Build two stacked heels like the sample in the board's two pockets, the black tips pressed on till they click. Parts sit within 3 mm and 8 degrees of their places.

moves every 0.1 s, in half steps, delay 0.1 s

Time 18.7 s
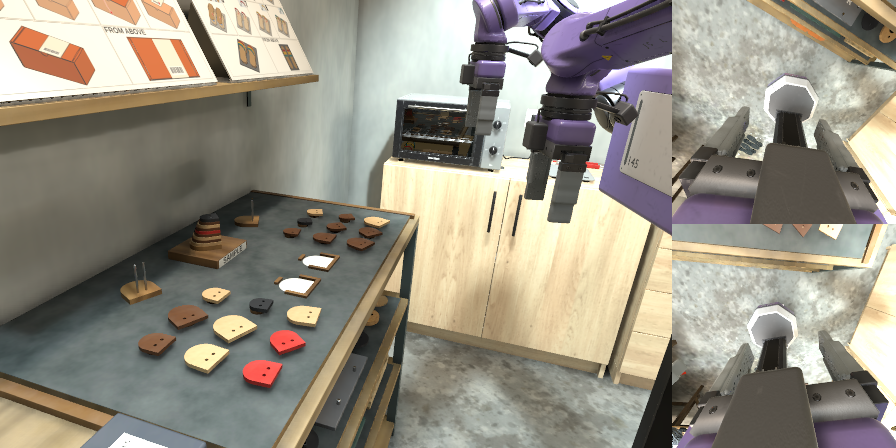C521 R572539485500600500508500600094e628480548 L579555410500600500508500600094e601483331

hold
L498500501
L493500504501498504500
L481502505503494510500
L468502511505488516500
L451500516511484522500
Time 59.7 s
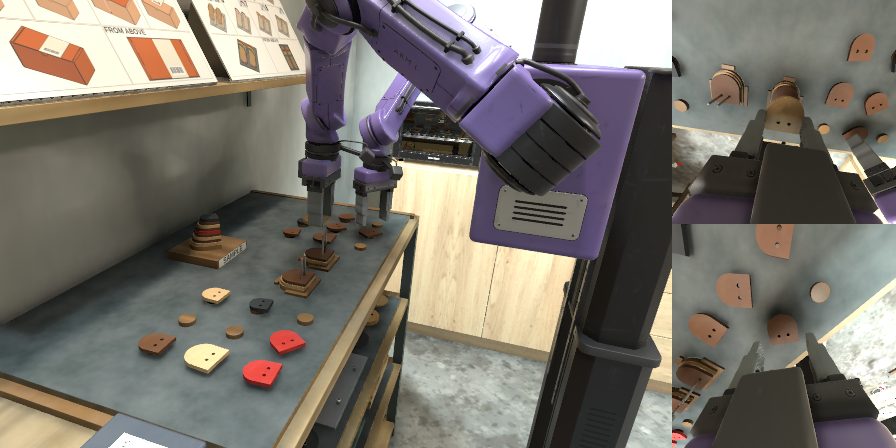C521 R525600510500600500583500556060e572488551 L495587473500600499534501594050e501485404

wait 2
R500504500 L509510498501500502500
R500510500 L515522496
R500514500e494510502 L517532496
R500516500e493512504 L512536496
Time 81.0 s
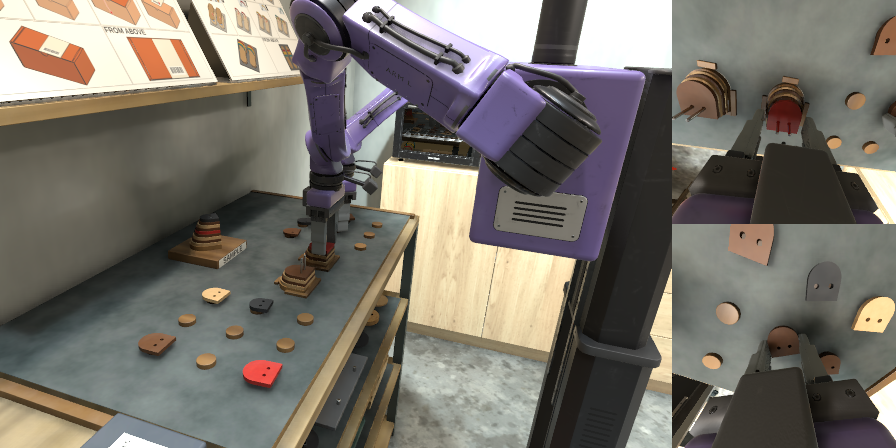C521 R505608520500600500466500594042e567511558 L497601472500600501534499594055e498493407

R490456454500516500500e479476484 L496436480500498500503
R486448426500526500500e462470472 L493422457
R481446404500538500500e450458461 L486426423500498500500
R481446394500546500500e441454450 L481442391500498500500e501450393
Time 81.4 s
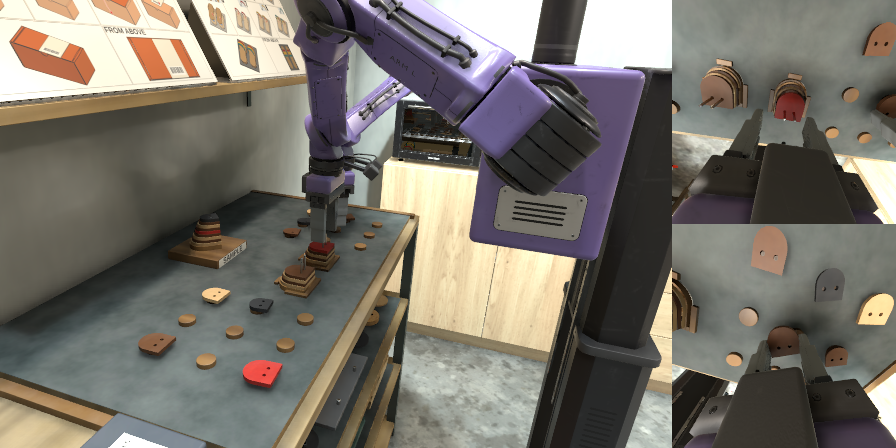C521 R503600511500600500477500597042e563506555 L496590467500600501533499594058e499485399

R480450393499550498500e440452443 L477470371e499462382
R480452393499550498500e441454437 L476490362500498500500e498474380
R478454394500550500500e443454433 L477506358499496498500e502486382
R480456393500550500500e446456428 L476514357e505492383
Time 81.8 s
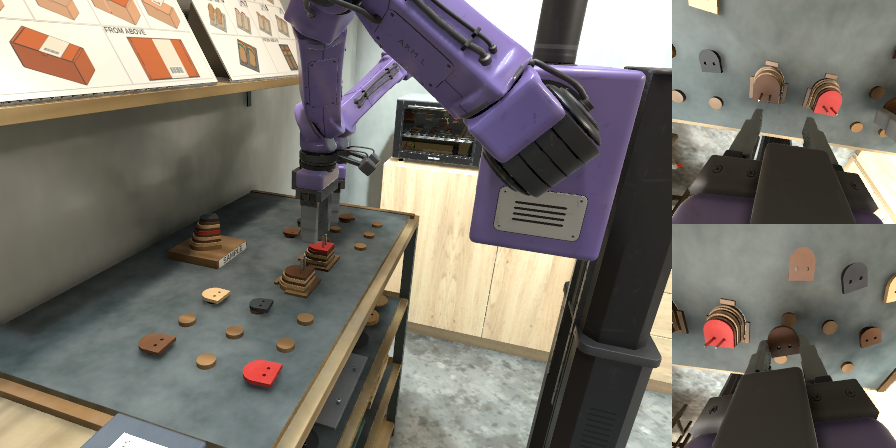C521 R500593496500600500501500600042e555500548 L493587449500600501532499595058e499480385

R481458394500546500500e449460425 L476520357497496500500e509500382
R482466399500542500500 L475520355497496500500e515506382
R484478415500532500500 L476522357498496501500e522510379
R488492435498524501500 L478522356500496500500e531516377
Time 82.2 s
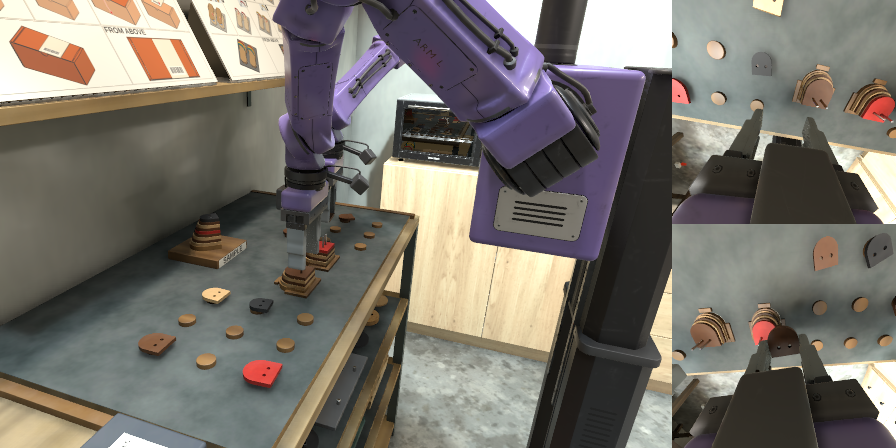C521 R497587479500600500525500597042e547494537 L488589427500600501530499595058e500479366

R493500459 L478522356500496500500e538522376
L476520357e547528377
L477522358497496500500e555534380
L479524360e560540389
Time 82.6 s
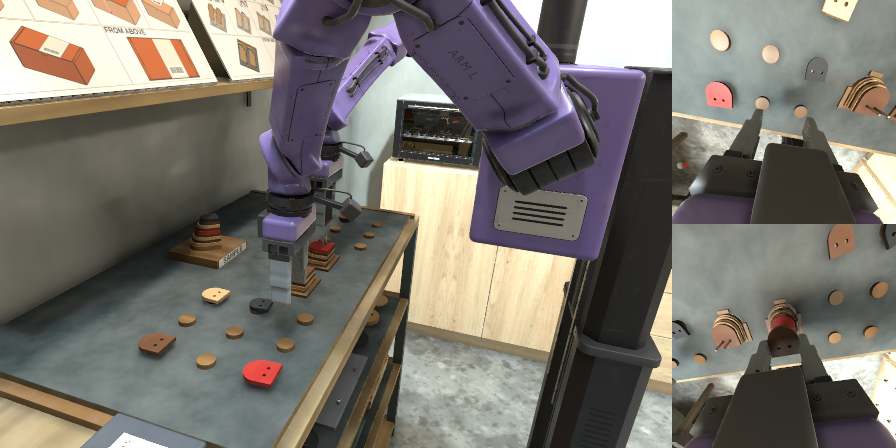C521 R495587473500600500533500594042e543492530 L483593402499600502528499596058e507484341

L481528369e558540404
L482530383497498500500e552536421
L485532409
L490532434
